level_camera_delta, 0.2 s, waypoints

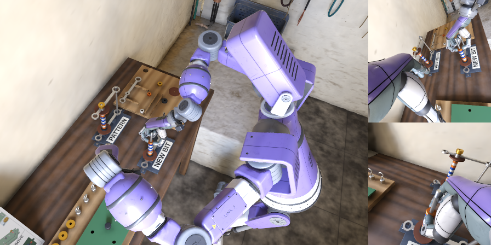R 4 1031 685, -14 93 -35, -93 0 37, 7, tips 18 31 106, 18 61 108, 7 45 64, -10 42 57. L -107 889 484, 0 100 0, 15 0 -99, 96, tips 15 12 123, 21 -106 124, 4 -106 125, -13 -107 122. Base. Camera 1156, 10 78 61, 99 -13 0

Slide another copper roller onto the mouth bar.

R500500500500500500493t500502499i501496498m500500500r500501500 L500500500 B500500500
